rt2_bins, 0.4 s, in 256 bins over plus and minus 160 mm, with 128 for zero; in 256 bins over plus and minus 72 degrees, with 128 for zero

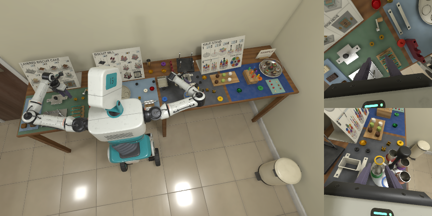R 386 -588 907, 7 -66 -75, -99 -10 0, 52. L 420 461 962, 0 0 -100, -42 -91 0, 52. Base. Camera -426 -228 2175, 45 -5 -89, -15 -99 -2

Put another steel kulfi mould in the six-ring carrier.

0 118 199 147 141 129 143 128 128 128 128 128 128 128 151 128 128 128
